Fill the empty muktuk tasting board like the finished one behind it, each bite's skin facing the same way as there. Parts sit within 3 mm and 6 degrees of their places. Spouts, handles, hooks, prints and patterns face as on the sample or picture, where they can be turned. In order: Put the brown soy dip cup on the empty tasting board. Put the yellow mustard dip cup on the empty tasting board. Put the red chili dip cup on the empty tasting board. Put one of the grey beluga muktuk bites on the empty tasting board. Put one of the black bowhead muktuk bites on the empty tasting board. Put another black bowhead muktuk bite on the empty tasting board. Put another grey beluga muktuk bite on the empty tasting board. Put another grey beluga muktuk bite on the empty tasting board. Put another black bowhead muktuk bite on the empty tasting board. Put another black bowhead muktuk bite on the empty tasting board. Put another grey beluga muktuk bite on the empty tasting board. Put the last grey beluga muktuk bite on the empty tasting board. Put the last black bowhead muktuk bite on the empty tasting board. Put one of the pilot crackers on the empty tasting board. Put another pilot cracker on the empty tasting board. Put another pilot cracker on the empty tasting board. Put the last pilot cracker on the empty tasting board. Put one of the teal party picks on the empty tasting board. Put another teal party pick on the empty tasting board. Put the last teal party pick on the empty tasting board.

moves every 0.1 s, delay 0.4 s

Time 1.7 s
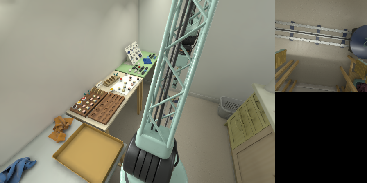C543 R576637428500600500457500410176e542465356

hold
B500498503
B500493512
B500486525
B500478539
B499472550
B497466560
B496461568
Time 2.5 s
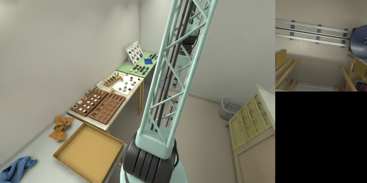C543 R576637428500600500457500410176e543465356

B494456575
B491454580
B488454582
B485455581
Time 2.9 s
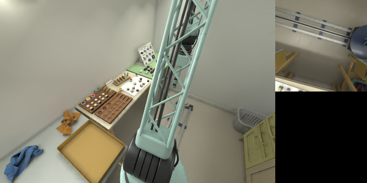C543 R576637428500600500457500410176e542465357

B483457579
B482461575
B482466568
B483471560
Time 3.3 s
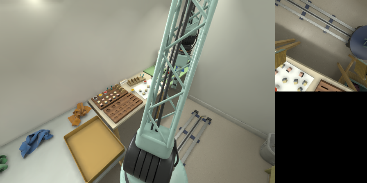C543 R576637428501600499457500410176e542465356

B485477549
B488483538
B492490525
B496495512
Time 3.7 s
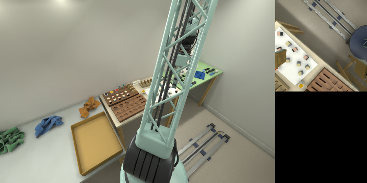C543 R576637428501600499457500410176e542465355

hold
hold
R500500500500500500500 B500500500
R500502500
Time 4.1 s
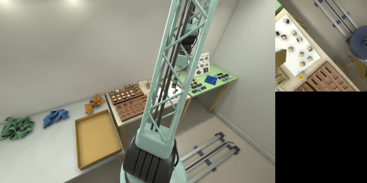C543 R576637428501600499457500410176e542465357

R500508501e500508500
R500516500e500516500
R500522500e500522500
R500526500e501524502
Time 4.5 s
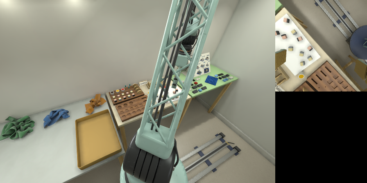C543 R576637428500600500457500410176e542465357

R500526500e501524502
R500525500e501523502
R500521500e500521500
R500521500e500521499
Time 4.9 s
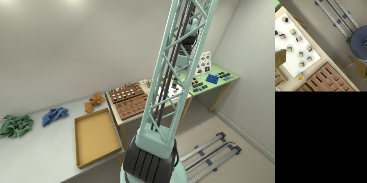C543 R576638428500600499457500410176e543464357

R500521500e499522499
R500523500e500522500
R500522500e500522500
R500521500e500521500
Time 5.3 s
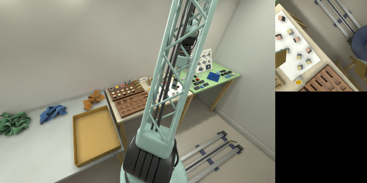C543 R576639428500600499457500410176e543466358

R500520500e499521499
R500521500e499521499
R500521500e499522499
R500517500e498520496
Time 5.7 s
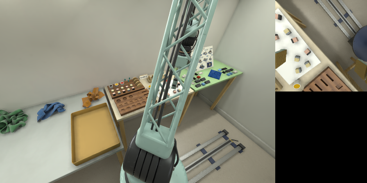C543 R576639428500600499457500410176e543466358

R500510500e498513496
hold
hold
hold
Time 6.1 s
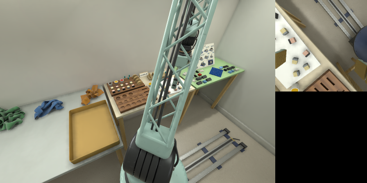C543 R576638428500600499457500410176e543464357

hold
hold
R501497502500501500460
R503493506500502500460
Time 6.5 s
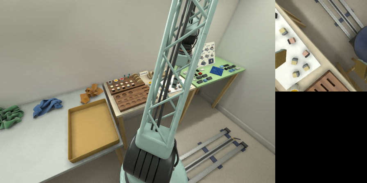C543 R576637428500600500457500410176e542465356

R507494517500504500460
R512498529500507500460
R518501544500510500460
R522501552500513500460
R524501557501514500460
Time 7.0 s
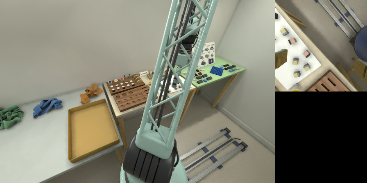C543 R577635429501600500456500410166e542465356

R525501558501515500460
R525500559502515499460
R525502560502515499470
R525505559502515499500
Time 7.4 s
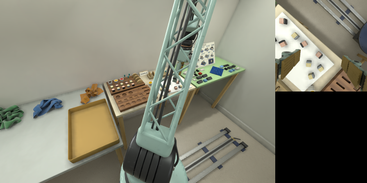C543 R585635447500600498442498419102e548475369

R525511559503515499500
R525523559503514499500
R524533557503514499500
R523542554503513499500
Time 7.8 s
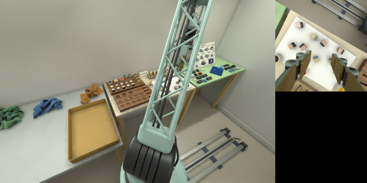C543 R596635471499600497426498433050e555489385

R521543550503512498500
R519542546503511498500
R517542541503510498500
R513535531504508499500
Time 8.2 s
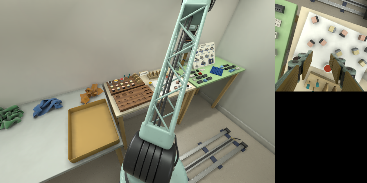C543 R606644494499600497414497449050e563512402

R508522518504505499500
R504509508
hold
hold
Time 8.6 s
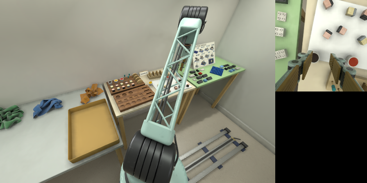C543 R613661511499600497407498463050e568537414

R500499500
hold
R500503500500501500500
R500506500500503500500
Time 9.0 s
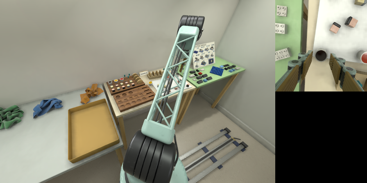C543 R615665515500600500406499466050e569538415

R500511500500504500500
R500515499500504500500
R500516500500503500500
R500514500
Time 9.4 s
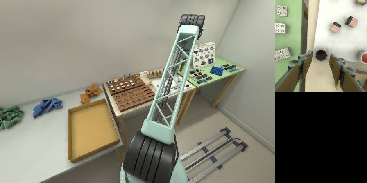C543 R615665515500600500406500466050e569538415

R500510501
R500506500
R500503500
hold
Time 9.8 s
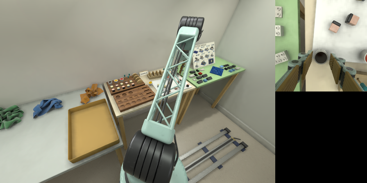C543 R615671515500600500404500471050e569541416

hold
hold
R500500500500501500487
hold
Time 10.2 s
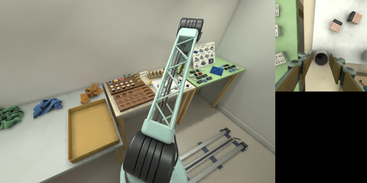C543 R615674515500600500404500471050e569542416

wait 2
R500500500500499500497
hold
R500500500500500500490
R500500500500501500490
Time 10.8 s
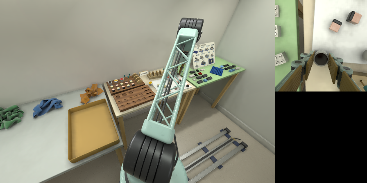C543 R615674515500600500404500472038e570542416

hold
R500500500500500500505
hold
hold
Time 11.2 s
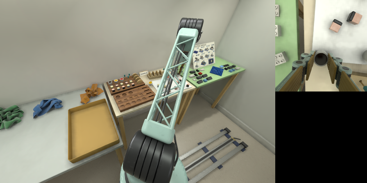C543 R615674515500600500404500471036e569542416

R500500500500500500496
hold
hold
R500500500500500500510
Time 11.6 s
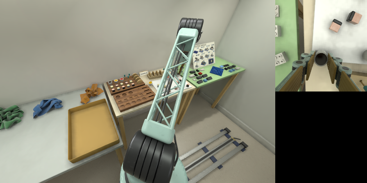C543 R615674515500600500404500472041e570542416

R500500500500500500505
hold
hold
R500500500500500500495
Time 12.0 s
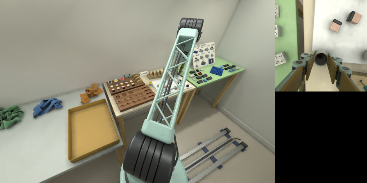C543 R615674515500600500404500472037e569542416

hold
hold
hold
hold
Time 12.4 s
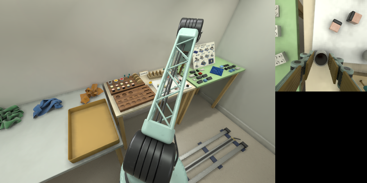C543 R615674515500600500404500472037e569542416

hold
R500496500
R498490499
R492476496
R483464491
R469459482
R455466474499499500500
R445480469499499500500
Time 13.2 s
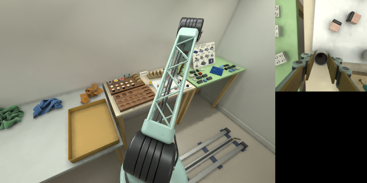C543 R614671514500600500404500472037e568538415

R441491467
R440498466
R440500466498499501500
R439500466
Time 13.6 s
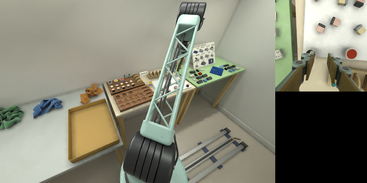C543 R600657507500600501404501471037e558516407

R439500466
R440500466498499502500
R440500465
R439500465
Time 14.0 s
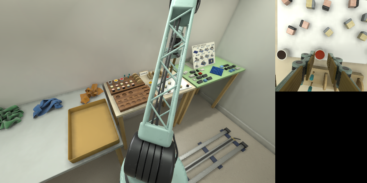C543 R576656493501600502405502470037e543500400

R439501466498499501500
R439501466
R439501466
R440500466498499502500
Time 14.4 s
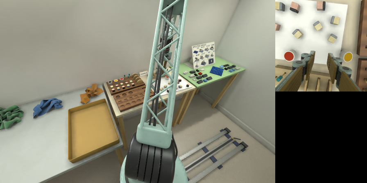C543 R551655480501600502405502470037e529489393

R439501466
R439501466498499502500
R439501467
R439500466498499502500
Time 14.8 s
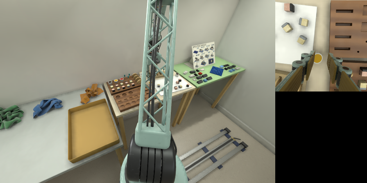C543 R526656466502600502405502469037e515481386

R439501466
R439501467
R439501467498499502500
R439503466
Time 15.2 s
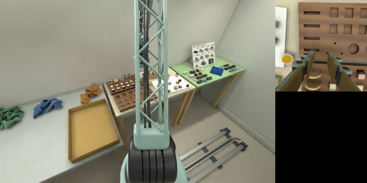C543 R504656454502600502405502468037e504477382

R440507467
R447518471499499502500
R458527477
R472526485
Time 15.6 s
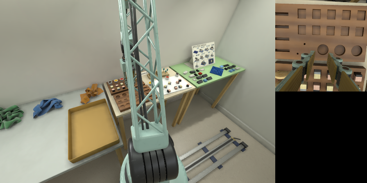C543 R476656439502600501406502466037e486472374

R485518492
R494508498
R498504500
hold
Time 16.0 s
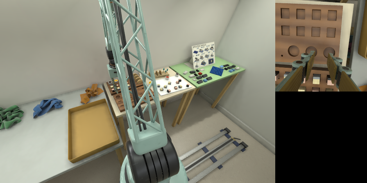C543 R457663428502600501406502466037e473476374

hold
hold
hold
R502495502
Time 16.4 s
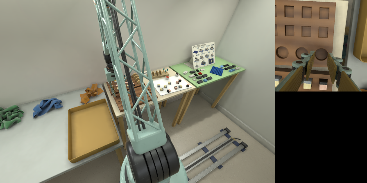C543 R454667427500600501406501466037e472477376

R507490504500500500512
R518483511
R530480518
R544485525
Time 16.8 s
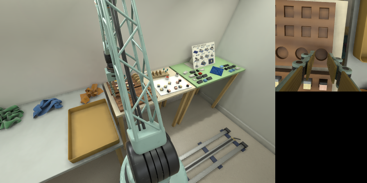C543 R454667427500600500406500465037e472477376

R552494529500501499500
R557500533
R558500533500501499500
R558501534
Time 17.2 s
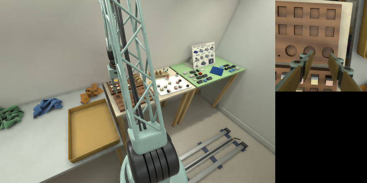C543 R463660432499600500406500465049e481473374

R558501534
R558500533501501498500
R558500533
R558501533501501498500
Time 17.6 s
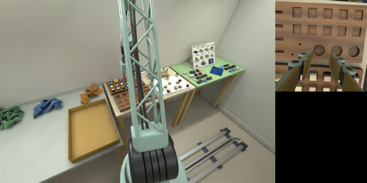C543 R486659445499600499406498466049e497477381

R558501533501501498500
R558501533
R558501534
R558501533501501498500
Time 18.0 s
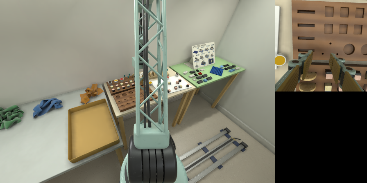C543 R510659458498600499406498467049e511481387

R558501534
R557501533502501498500
R558501534
R558501534502501498500
